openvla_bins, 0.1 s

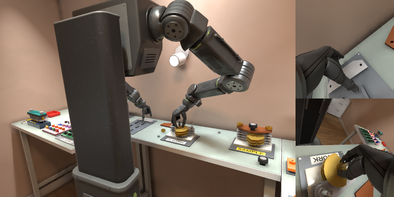R 171 147 961, 8 98 20, -100 8 0, 18, tips 13 23 105, 20 53 106, 5 53 105, -9 36 47, -18 35 43. L -2 134 1274, 14 98 16, -59 21 -78, 59, tips 13 11 103, 13 -86 105, 5 -37 63, -8 -33 55, -18 -33 50. Base. Camera 425, -8 -98 -20

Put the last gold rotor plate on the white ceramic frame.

128 128 128 128 128 128 10 128 128 128 128 128 128 128 128 128 128 128 128 128 128 128 128 128 128 128 128 128 189 128 128 128 128 128 128 128 128 128 128 128 128 128 128 128 128 128 128
